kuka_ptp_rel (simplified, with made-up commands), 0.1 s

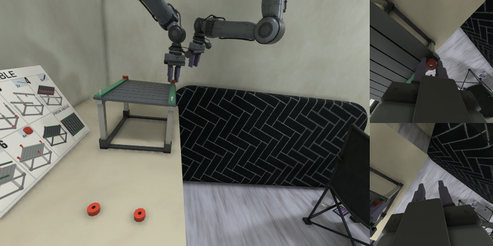R joints -17 4 3 114 9 -86 -10, 374 -313 303, 20 -10 -98, -1 -100 10, 36. L joints 46 -6 -91 65 -71 -41 139, 322 -98 232, 1 0 -100, -25 -97 0, 27. Torso joints 759. Base. Camera -288 524 381, 57 -71 -40, -74 -66 12

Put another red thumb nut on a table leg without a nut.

L: PTP_REL {A1 0.35, A2 -0.07, A3 -0.56, A4 0.04, A5 0.12, A6 0.51, A7 -2.12}
L: GRIP(18.9)
